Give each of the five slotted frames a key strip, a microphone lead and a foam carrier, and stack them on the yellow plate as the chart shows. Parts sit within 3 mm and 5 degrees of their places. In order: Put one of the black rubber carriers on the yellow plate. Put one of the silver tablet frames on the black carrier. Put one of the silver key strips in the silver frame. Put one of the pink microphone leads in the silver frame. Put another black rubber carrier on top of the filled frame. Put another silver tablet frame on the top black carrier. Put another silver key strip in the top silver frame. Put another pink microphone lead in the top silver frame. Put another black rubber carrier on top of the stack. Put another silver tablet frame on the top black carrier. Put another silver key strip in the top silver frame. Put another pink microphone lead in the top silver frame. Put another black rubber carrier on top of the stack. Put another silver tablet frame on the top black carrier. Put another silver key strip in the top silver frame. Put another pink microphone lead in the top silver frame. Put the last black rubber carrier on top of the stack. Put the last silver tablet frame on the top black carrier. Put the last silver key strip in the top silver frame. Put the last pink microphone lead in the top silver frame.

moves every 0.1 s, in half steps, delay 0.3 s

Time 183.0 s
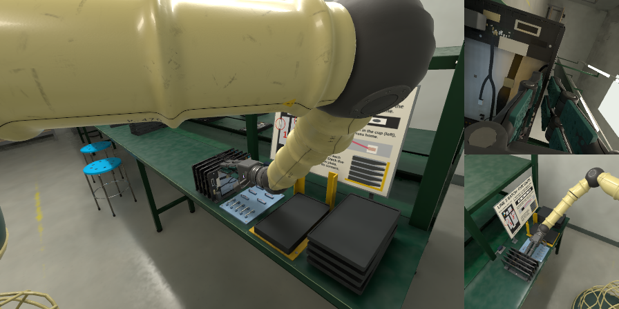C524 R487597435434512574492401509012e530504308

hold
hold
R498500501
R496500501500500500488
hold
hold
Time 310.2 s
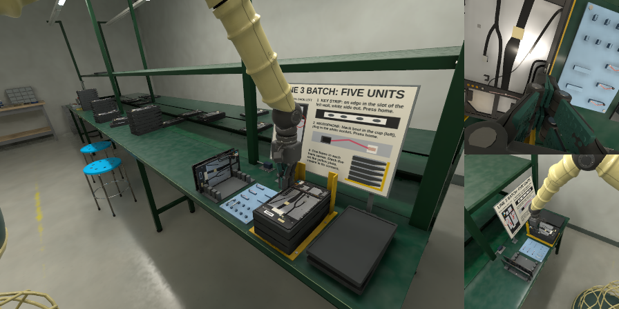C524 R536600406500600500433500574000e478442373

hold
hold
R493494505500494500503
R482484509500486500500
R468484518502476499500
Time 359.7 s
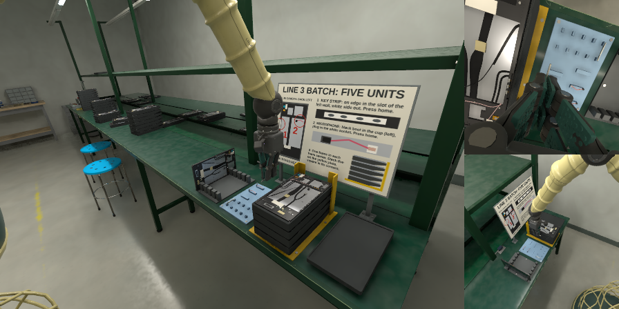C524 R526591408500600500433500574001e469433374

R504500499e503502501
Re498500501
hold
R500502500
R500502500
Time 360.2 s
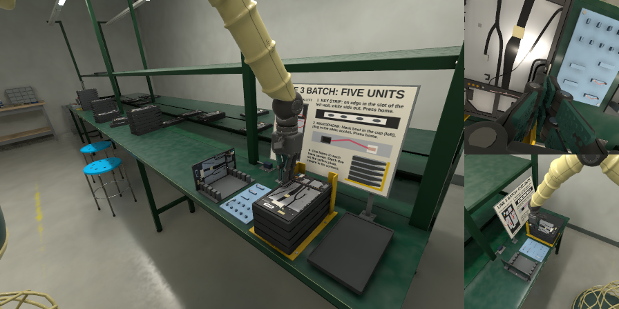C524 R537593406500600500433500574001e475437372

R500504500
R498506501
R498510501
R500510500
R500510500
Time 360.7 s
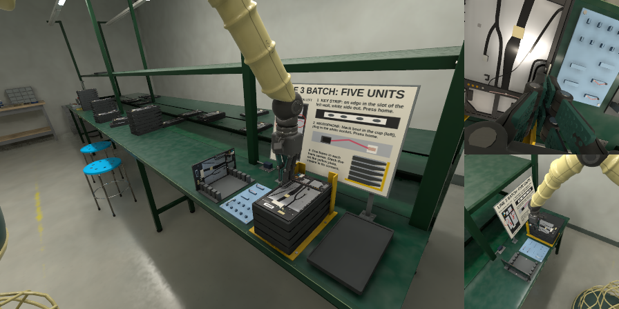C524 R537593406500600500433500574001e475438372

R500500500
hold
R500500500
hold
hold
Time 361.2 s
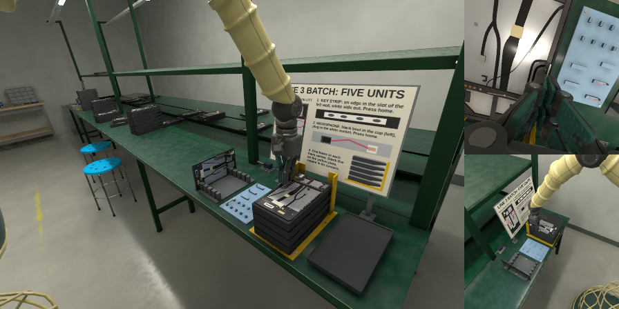C524 R537594406500600500433500574001e476439373

hold
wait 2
R499498498500500500514
hold
R500498500500500500503
R500496500
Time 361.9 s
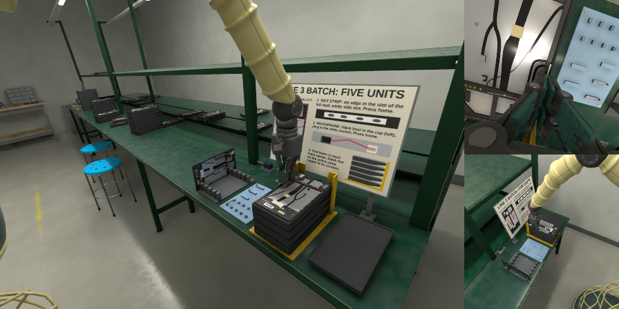C524 R537594406500600500433500574001e476439373

R500492500500500500485
hold
R498498501
R498506501
R500510500
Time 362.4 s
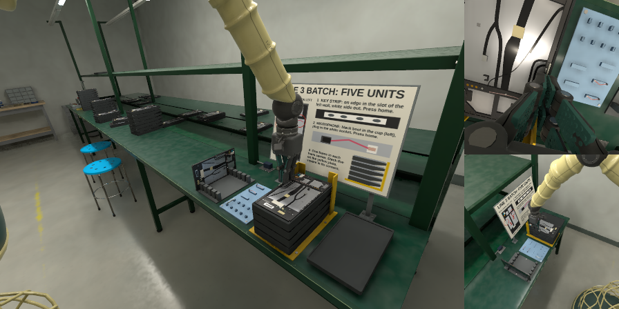C524 R537593406500600500433500574000e475438372

R500508500
R500506500
hold
hold
hold
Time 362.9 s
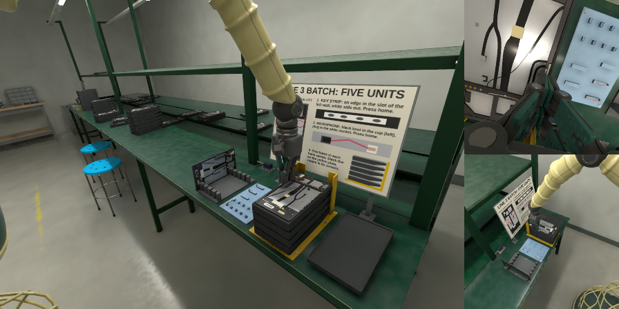C524 R537594406500600500433500574000e476438372

R493494505500494500509
R485486512500486500500
R474486524502476499500
R466490531501466497500
R456496539503456497500
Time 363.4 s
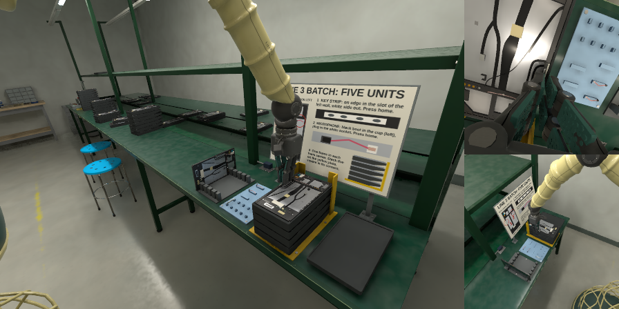C524 R536594406500600500431500572008e476438372

R448498546503450497500
R447498548503446497500
R447498548503444497500
R450506545503444497500
R453516542503446497500
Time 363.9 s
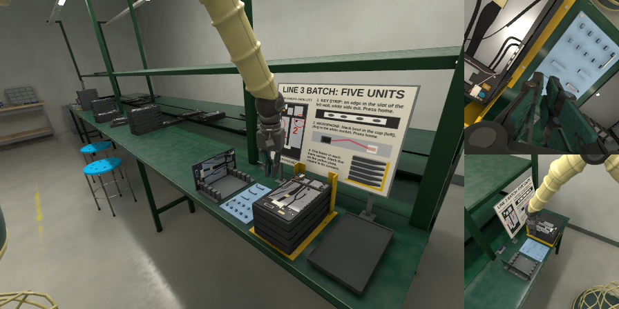C524 R525592416502600502409501542008e472435373

R458528538505446496500
R463536532506444498500
R468540528504444499500
R469542528503446497500
R468542528505446496500
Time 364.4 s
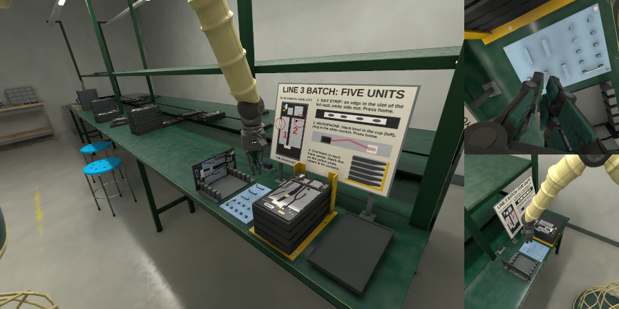C524 R513597428503600507400504491008e472436374

R468540528505448496500
R476542521503456497500
R484546514502466499500
R490546508502474499500
R495540504502482499500
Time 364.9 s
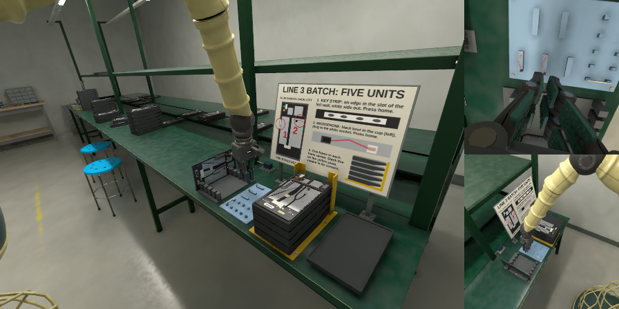C524 R504608435502599511417508444008e477445375

R498524501502492499500
hold
hold
hold
hold
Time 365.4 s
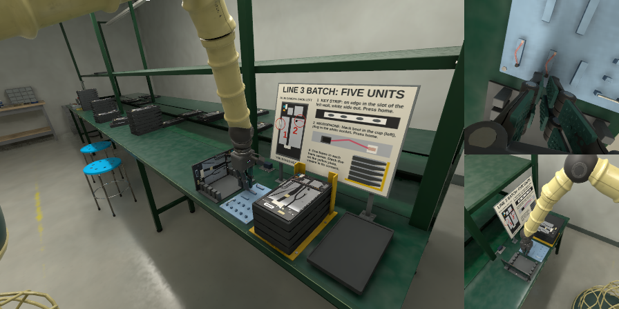C524 R503618437501599512428509431008e481455377

R497502499
R497504499500498500500
R497508499
R500508500
R500510500
R500510500
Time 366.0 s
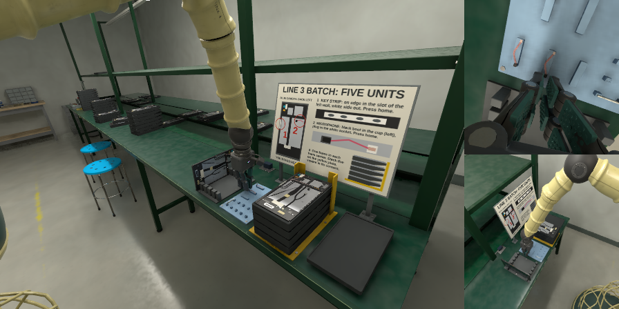C524 R503618437501599512429509430008e481455377

R500500500
hold
R500500500
hold
hold
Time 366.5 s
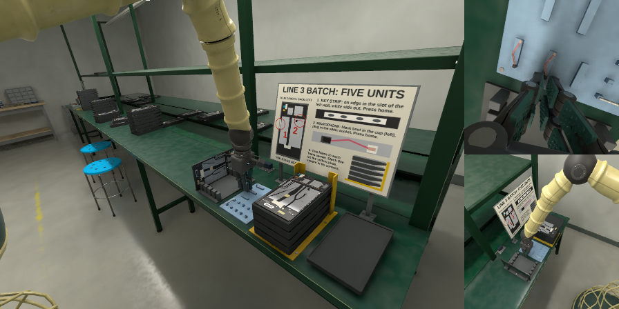C524 R503619437501599512429509430008e481456377

hold
R497500499
R497502499500500500503
R497502499500500500503
R498502501500500500497
hold
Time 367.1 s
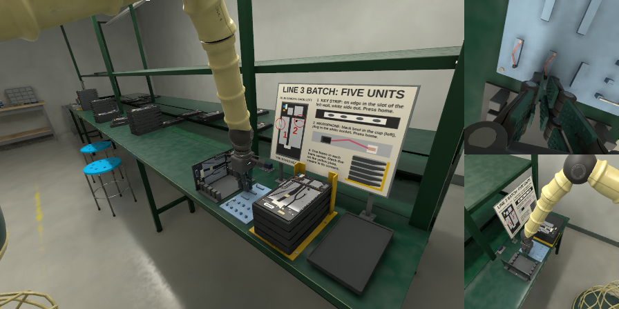C524 R503619437501599512429509430008e482456377

hold
R500502500
hold
R500502500500500500497
hold
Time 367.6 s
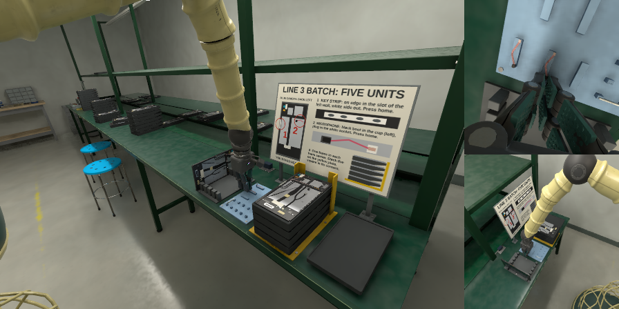C524 R502619437501599512429509430005e481456378

hold
R504480494
R514458486499500503500
R531438474497500503500
R545434459496500506500
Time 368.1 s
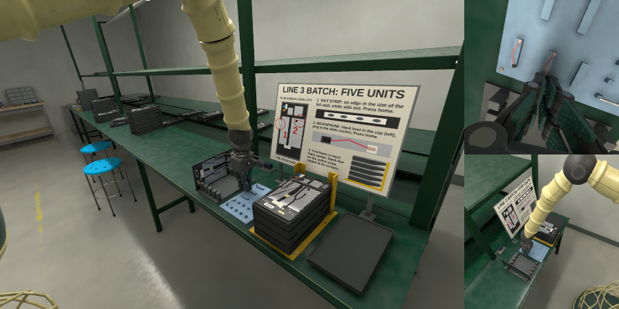C524 R502619436501599512429509430004e481456378

R553430452496500506500
R555430451496500506500
R554430449495500504500
R555436447495500504500
R564454441495500504500
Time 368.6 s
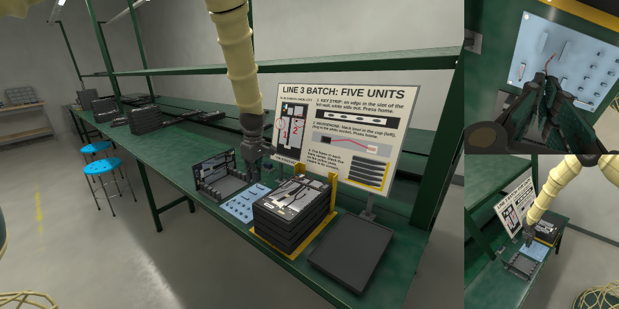C524 R511604428498600509429505430004e488444365

R573476436
R577494435
R574502434
R572504434
R565504439e531510455
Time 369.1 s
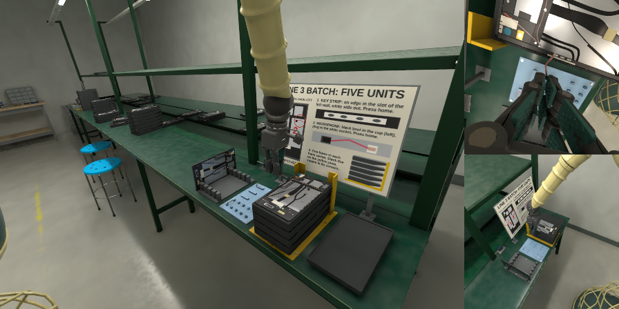C524 R530590411494600506428500430004e498436347

R550508455
R532512472
R514508486
R503502497
hold
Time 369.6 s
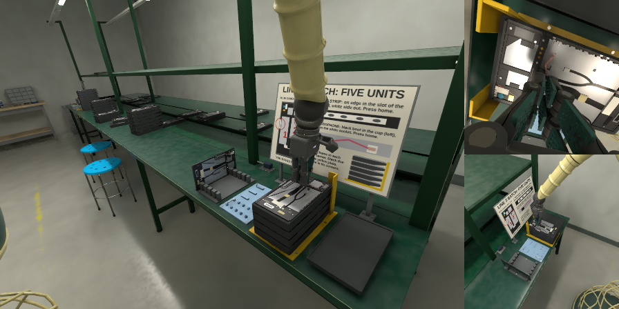C524 R546592397494600506428500430004e507439334

hold
hold
hold
R500500500500502500500
R500502500500504500500
R498506501
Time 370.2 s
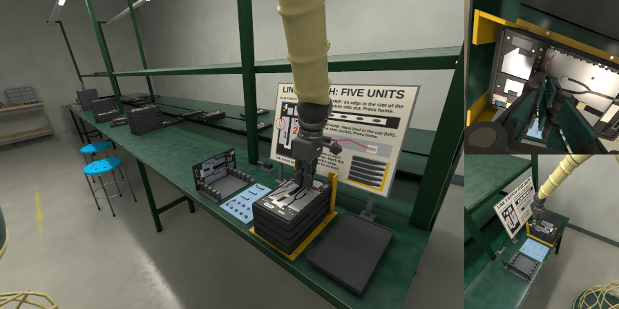C524 R548593395494600506428500430004e508440333

R498508501
R498510501
R498498501
hold
R500500500
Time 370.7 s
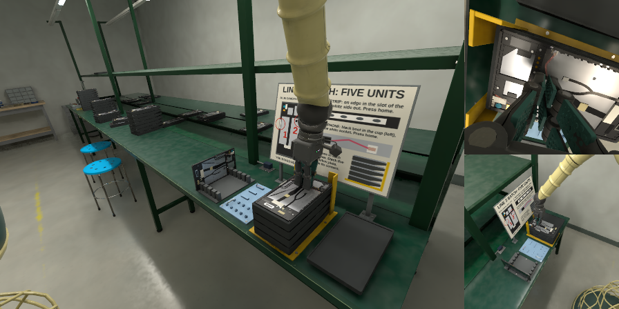C524 R548594395495600506427500431004e508441333

hold
hold
hold
hold
R498498501500500500503
hold
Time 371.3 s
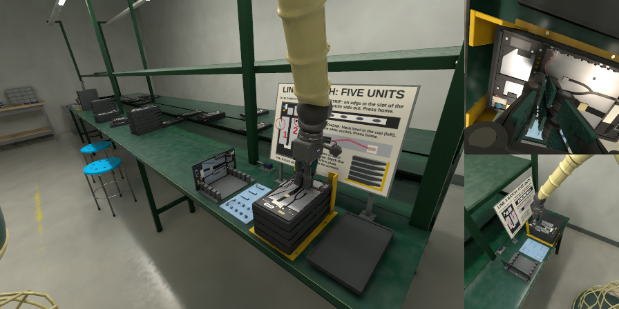C524 R548594395495600506427500431004e508441333

hold
R500494500
R500490500
R504490492503502503500
R507494483506504506500
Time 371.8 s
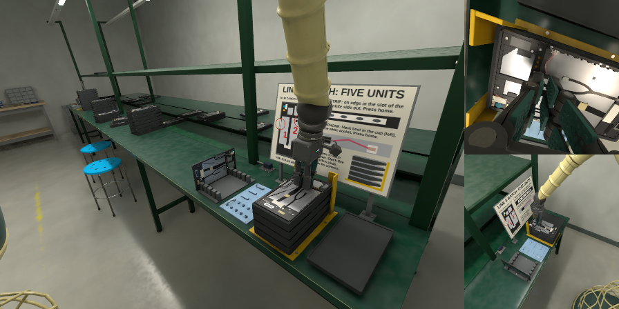C524 R548594395494600506427500431008e508440333

R511500477509504507500
R510504480508502506500
R506504487504502505500
hold
R498498501500500500500
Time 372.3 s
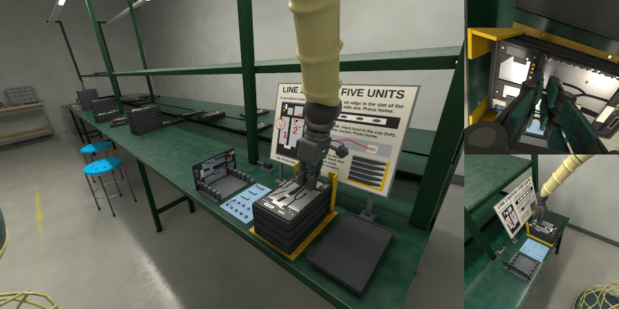C524 R549592392491599510426500433008e512441326

hold
hold
hold
R498502501
R498504501
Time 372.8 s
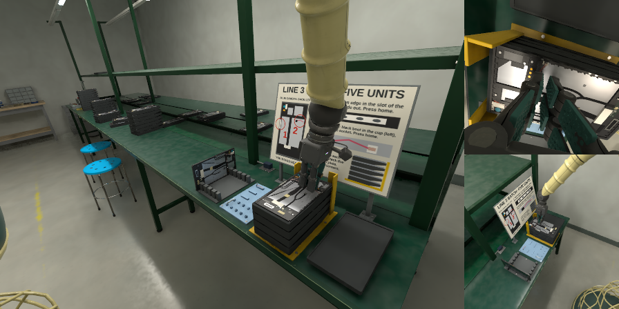C524 R550593390489599512425500433008e514442322

R500508500
R500510500
R500510500
R498510501
R498514501
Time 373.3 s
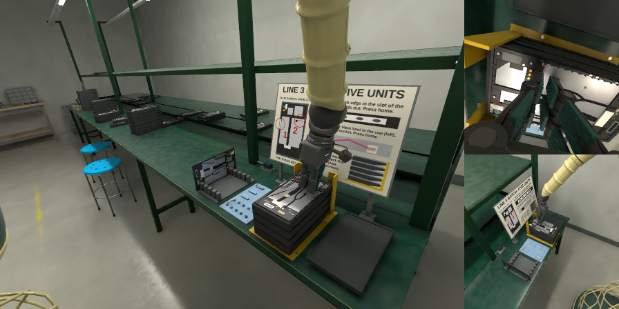C524 R550594390489599512425500433008e514443322

R500500500
hold
R500502500
hold
hold
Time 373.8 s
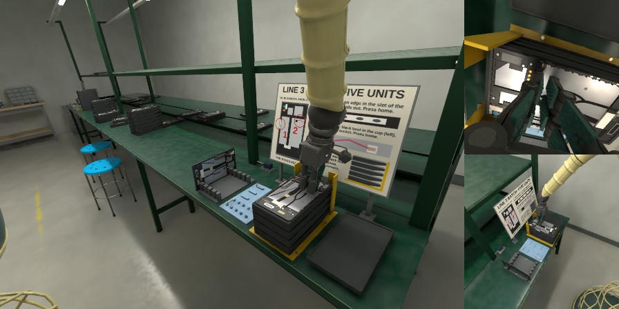C524 R550595390490599512425500433008e514443323

hold
R499500498
R502490495500506500500
R506478487500514500500
R510474480500528500500
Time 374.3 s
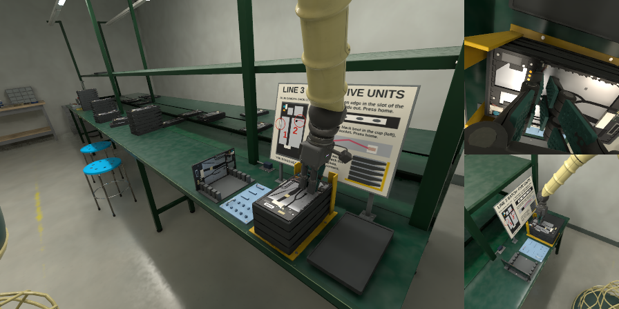C524 R550595390490599512425500433008e514443323

R512480474499540498500
R509490478497552499500
R505498483497562499500
R501500485497574497500
R501498485495582498500
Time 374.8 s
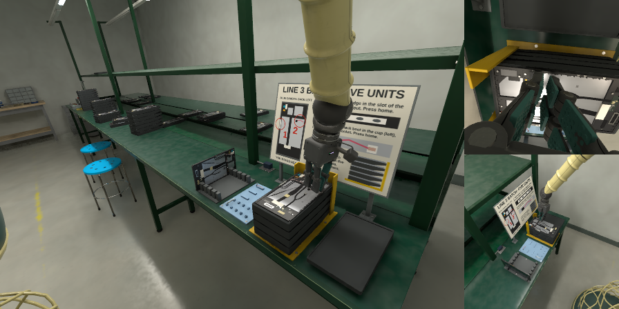C524 R553590385494599514412501453008e512438321

R498498482495588498500
R500500481495592498500
R503502478495594498500
R508500474493594498500
R514500467494594500500
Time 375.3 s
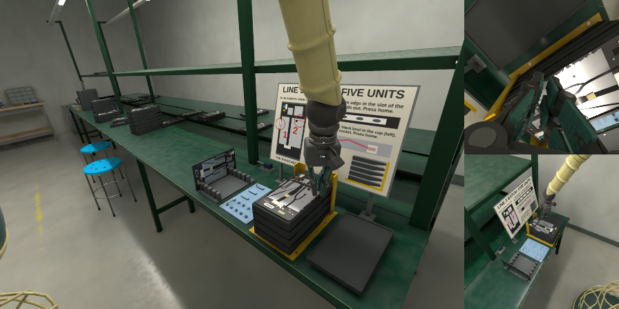C524 R554590381505599512403502525008e502431334

R520500461494594502500e456520575
R525500457495594504500e463530570
R526500459495592504500
R526502459495594504500
R525500457494594502500
